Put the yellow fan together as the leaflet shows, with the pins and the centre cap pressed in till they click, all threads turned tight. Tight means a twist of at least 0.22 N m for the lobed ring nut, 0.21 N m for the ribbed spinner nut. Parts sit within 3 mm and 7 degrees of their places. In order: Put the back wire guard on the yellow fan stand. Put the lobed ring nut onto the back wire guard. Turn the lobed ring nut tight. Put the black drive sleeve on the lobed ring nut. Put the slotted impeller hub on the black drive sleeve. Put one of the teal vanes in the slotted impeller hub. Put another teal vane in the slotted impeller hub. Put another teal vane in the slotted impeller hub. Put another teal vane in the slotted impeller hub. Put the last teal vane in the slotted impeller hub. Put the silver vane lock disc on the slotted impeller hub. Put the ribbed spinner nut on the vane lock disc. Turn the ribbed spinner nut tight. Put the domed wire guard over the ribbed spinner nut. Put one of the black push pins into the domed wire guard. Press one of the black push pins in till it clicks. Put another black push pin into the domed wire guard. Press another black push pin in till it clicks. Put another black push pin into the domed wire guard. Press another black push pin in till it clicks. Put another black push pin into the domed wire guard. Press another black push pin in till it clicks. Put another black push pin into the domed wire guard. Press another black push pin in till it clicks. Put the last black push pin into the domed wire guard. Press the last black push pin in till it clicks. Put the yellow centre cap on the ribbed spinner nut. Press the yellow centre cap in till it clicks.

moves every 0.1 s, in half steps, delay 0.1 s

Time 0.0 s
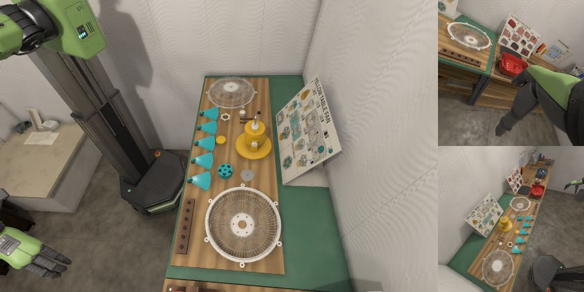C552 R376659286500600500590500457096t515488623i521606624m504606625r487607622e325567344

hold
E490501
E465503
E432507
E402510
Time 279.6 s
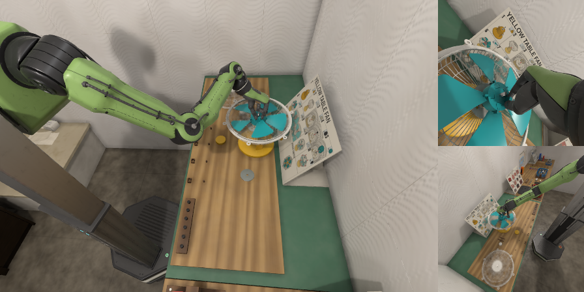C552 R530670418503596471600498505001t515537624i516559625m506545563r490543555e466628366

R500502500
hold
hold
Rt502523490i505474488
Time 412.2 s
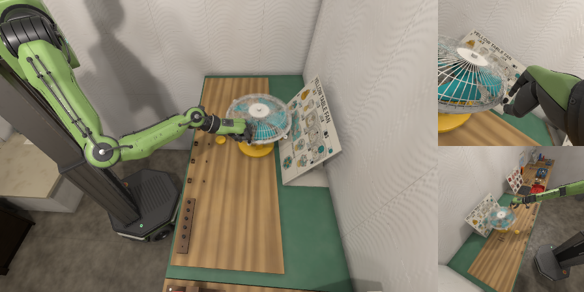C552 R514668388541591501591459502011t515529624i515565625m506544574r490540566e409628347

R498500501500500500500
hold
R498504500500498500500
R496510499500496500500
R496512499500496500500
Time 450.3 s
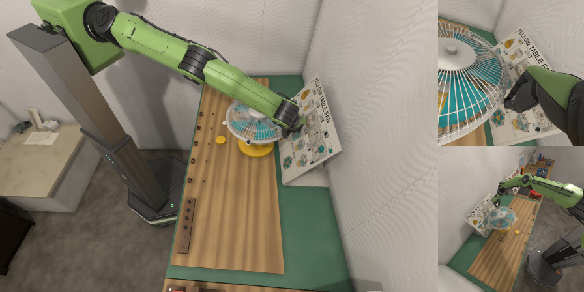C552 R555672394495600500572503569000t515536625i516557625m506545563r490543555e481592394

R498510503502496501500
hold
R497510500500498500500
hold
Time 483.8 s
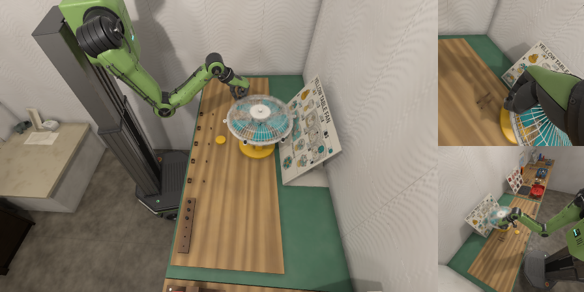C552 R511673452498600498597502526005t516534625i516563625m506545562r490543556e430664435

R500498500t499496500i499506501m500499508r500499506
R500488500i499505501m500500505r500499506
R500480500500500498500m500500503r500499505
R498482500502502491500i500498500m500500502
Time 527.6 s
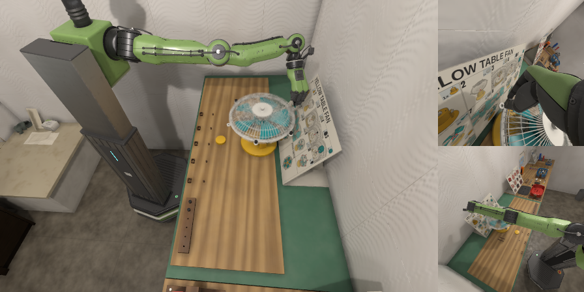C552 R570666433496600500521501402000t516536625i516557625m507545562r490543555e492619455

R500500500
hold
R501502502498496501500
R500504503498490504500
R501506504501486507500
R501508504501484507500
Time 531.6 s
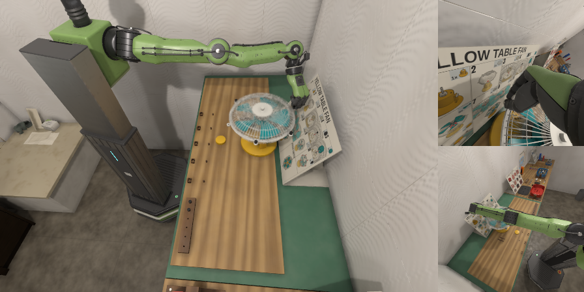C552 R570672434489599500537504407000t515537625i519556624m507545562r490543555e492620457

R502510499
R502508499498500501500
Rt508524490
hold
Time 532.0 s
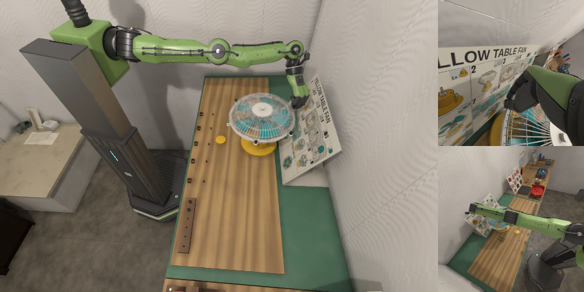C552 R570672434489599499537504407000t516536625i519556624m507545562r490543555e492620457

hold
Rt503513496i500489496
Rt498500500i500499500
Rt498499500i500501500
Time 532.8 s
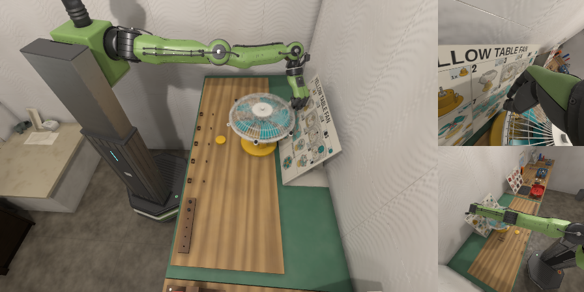C552 R571673433488599499537504407005t517532625i518560625m507545562r490543556e492620457

Rt499497499i498503500m500498507r500499505
Ri498501501m500499507r500499505
Rt499501500m500500505r500499505
R500492500m500500502r500499504
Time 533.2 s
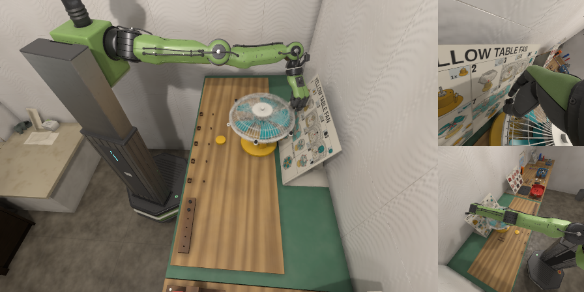C552 R571673433488599499537504407011t516528624i516565626m507543571r490542561e492620457

R498480501499502498500m500500502r500499504
R498476504495506497500m499501502r500499502
R496484508488510495500
R496492514480512491500
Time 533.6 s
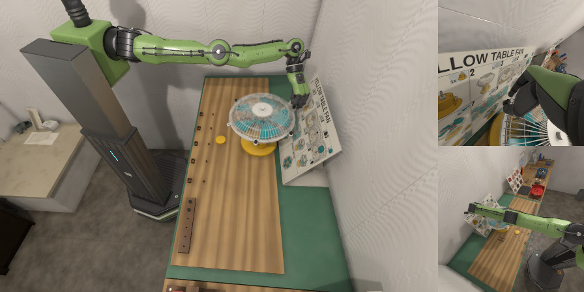C552 R571669434490599497534500406011t515528625i516565626m506543574r490540566e492620456

R494494518474514488500
R490494519472512485500
R490494516475510482500
R492496512480508483500
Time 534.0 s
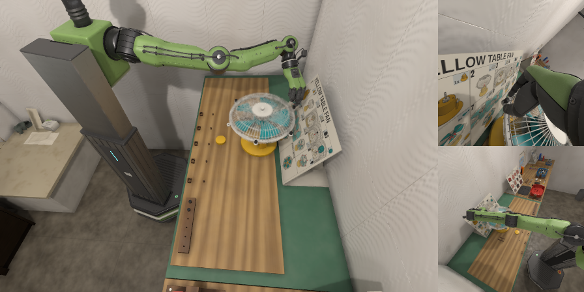C552 R570668437499598479525479405011t515528625i516565626m506544574r490540566e491627455

R494500508487504487500
R497504505492502494500
R497502503
R498500501
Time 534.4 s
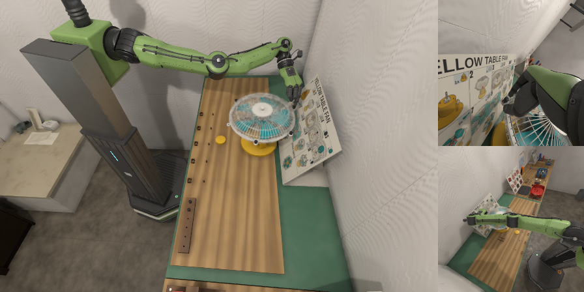C552 R569668438506595470520469407011t515528625i516565626m506544574r490540566e489632453

hold
hold
R500504500
R501508502500498500500
R500510503
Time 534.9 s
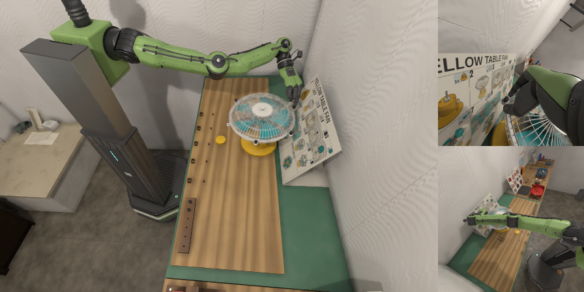C552 R569669438506595470520470407011t515528625i516565626m506544574r490540566e489632453

R498510501
R497512500
R497510503
R497512503i499500499
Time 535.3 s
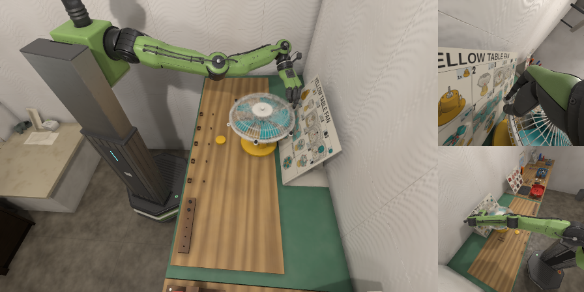C552 R569671438506595470520469407012t515528625i516566626m506544574r490540566e489633454

R497514503i499498499
R497514503
Ri500494499e500504503
R500512503501500502500i500493499e501508502
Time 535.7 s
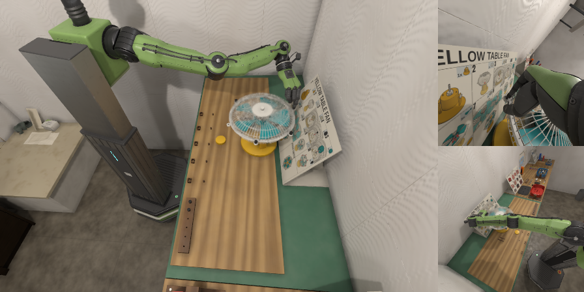C552 R568671438507595470520469407014t515528625i514570626m506544574r490540566e489633454

Ri501492498e502518499
Ri501491498
Ri501489498
Ri501489498
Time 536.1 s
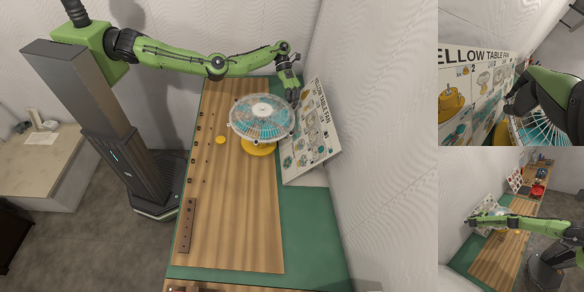C552 R568671438507595469520468407014t515528625i514570626m506544574r490540566e489634453

R501510504501500502500i501488498
Ri502487498
R502510506i502487497
R504510507501498502500i502486497
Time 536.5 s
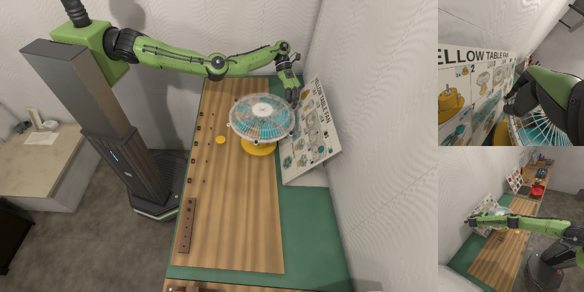C552 R568671438507595469519468407013t515528625i514569626m506544574r490540566e489634453

R503510510
Ri502485496
R502512509503498503500
R504512507i502484496
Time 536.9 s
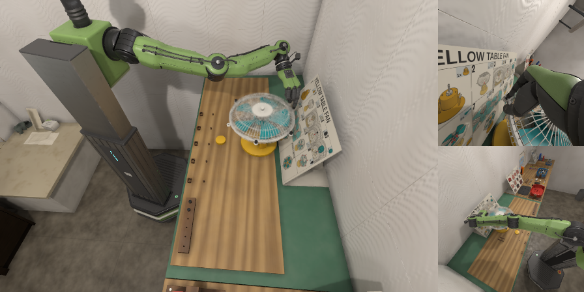C552 R568671439507595469520468407013t515528625i514568626m506544574r490540566e489634453

hold
Ri502484496
Ri502488496
Ri501496499
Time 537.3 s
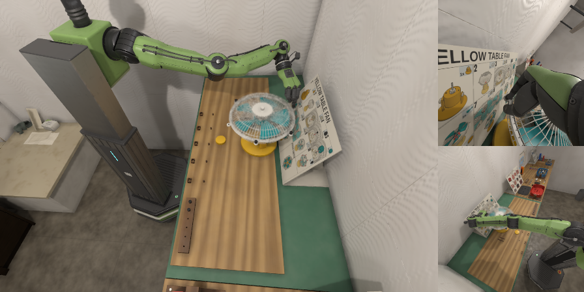C552 R568672440507595469521469407006t515528625i517554623m506544574r490540566e489634454

Ri499508503
Ri498512504
Ri497514504
Ri498511502
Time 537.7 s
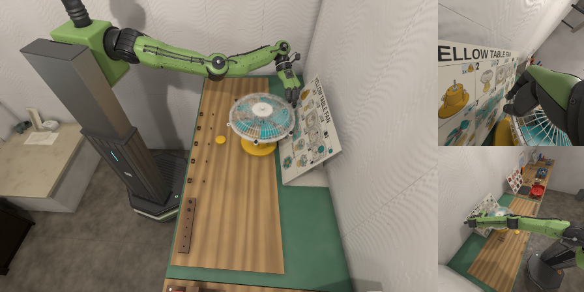C552 R568672440506595470521469407007t515529625i516557624m506544574r490540566e489634454

Ri498509501
hold
Ri499508501
hold
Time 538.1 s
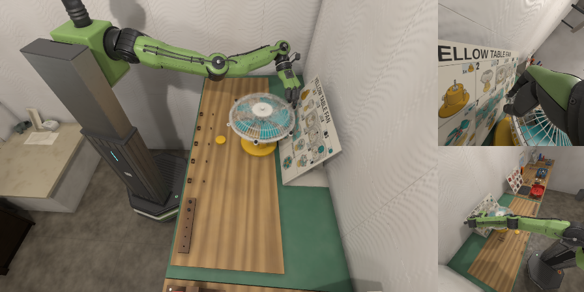C552 R568672440506595470521469407011t515528625i515564625m506544575r490540566e489634454

R500498503
R498496507i499507501
R499490506
R500484503i500497500
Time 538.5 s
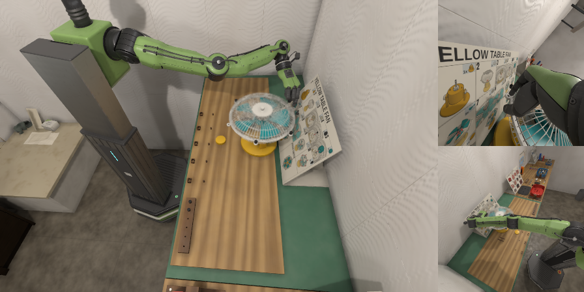C552 R568672441506595470521469407013t515528625i515569626m506544575r490540566e489634454

R500480497i500495499
R502482490
R504488486
R504494486i500499500
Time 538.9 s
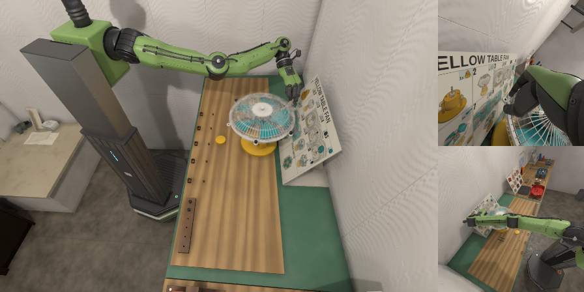C552 R569668439506595470521469407011t515528625i515566625m506544574r490540566e489633453

R502498490500502500500
hold
hold
hold
R500496500
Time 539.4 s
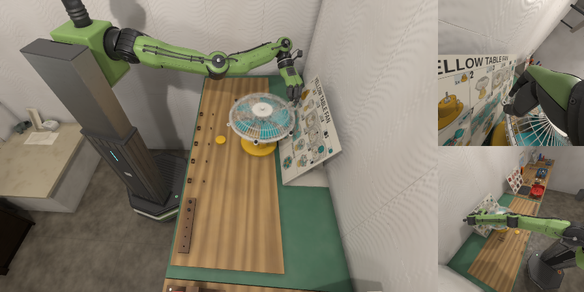C552 R569668438506595470521470407011t515528625i515565626m506544574r490540566e489632453

R500484500e500484500
R500466500e500466500
R498454501e500456500
R498454501e500458500
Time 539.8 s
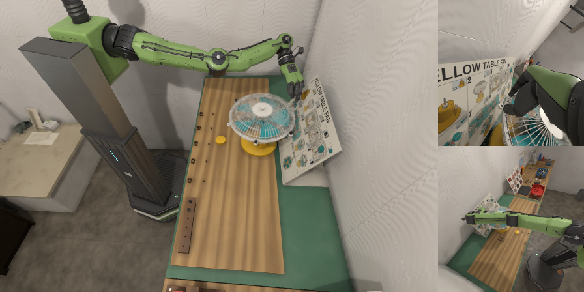C552 R569663438506595470521470407011t515528625i515565626m506544574r490540566e490628453

R500462500e500460500
R500476500e498472501
hold
hold
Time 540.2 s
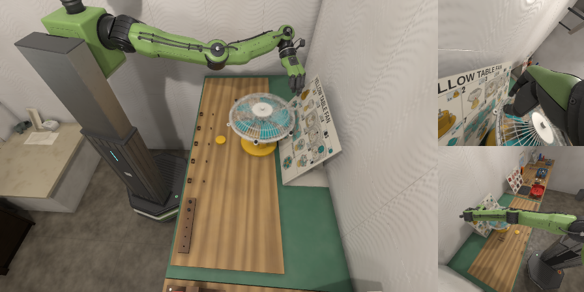C552 R569656438506595470521470407011t515528625i515565626m506544574r490540566e489620453

hold
hold
hold
R494502515502504496500t500492500i500508500
R488508533506510492500t500484500i500516500
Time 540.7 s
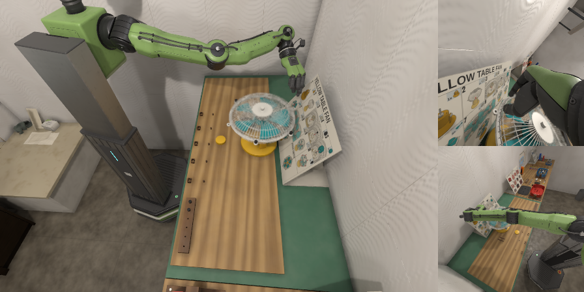C552 R569656438506595470521469407011t515528625i515565626m506544574r490540566e489620453

R481516555511516488500t500476500i500523500
R475518573517520486500t500473500i500526500
R470520587518522485500t500477499i500522499
R470520587520522486500
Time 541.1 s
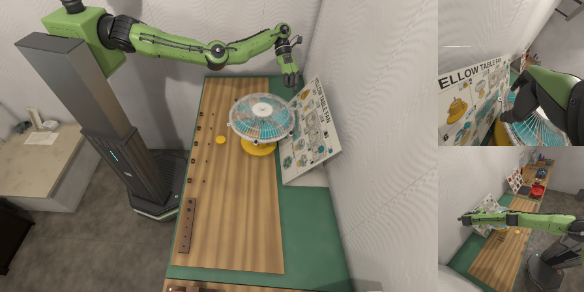C552 R566659449511597477508476403046t515506625i515589626m506544574r490540566e489623457

R478516565520512502500
R488510541520502517500
R489508537524504519500
R487512544527512514500
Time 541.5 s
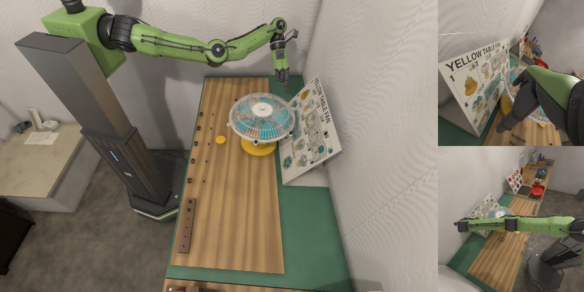C552 R561663464509599490499490401066t515492624i515602625m506544574r490540566e489624465

R482516554524522506500
R479522556518528500500
R478532552508530494500
R478540542498532488500
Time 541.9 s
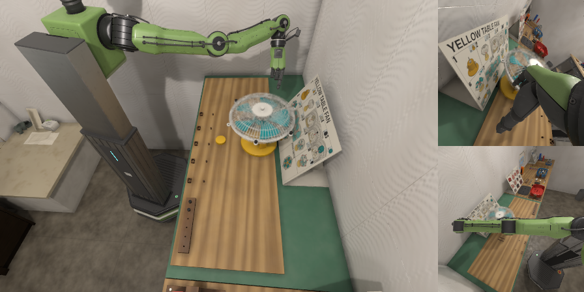C552 R557666475503600506485506401066t515492624i515602625m506544574r490540566e489620474

R480548529492528484500
R483554520485522479500
R485554510481516474500
R485550504480508473500
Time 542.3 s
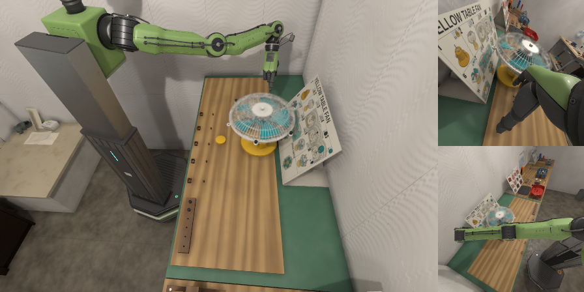C552 R553676482515599499466504406066t515492624i515602625m506544574r490540566e486626479

R487538500481500471500
R489532496484496472500
R488554495491502474500
R484580490496510477500
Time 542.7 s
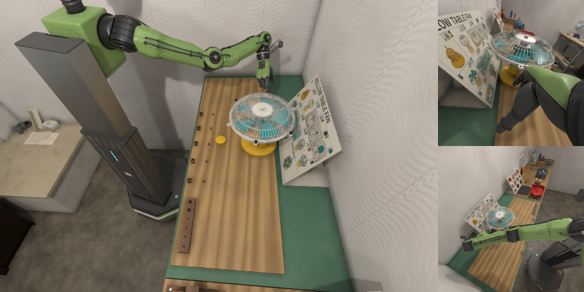C552 R552684482533593487464500407066t515492624i515602625m506544574r490540566e481639474

R486584483500512482500
R492574478501510486500
R497558471501510492500
R499546467501508494500
